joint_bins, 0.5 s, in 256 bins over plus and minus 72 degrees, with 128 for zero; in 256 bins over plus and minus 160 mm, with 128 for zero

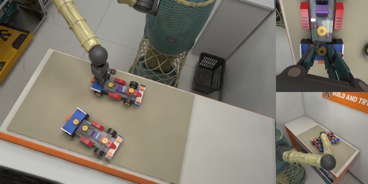R joints 143 62 35 129 -76 -72 161, 560 -324 111, 1 0 -100, 95 -31 1, 27. Torso joints 603. Base. Camera 1020 -96 1083, -42 -1 -91, -26 96 11

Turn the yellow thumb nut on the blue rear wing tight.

126 129 130 128 128 127 105 77 128 128 128 128
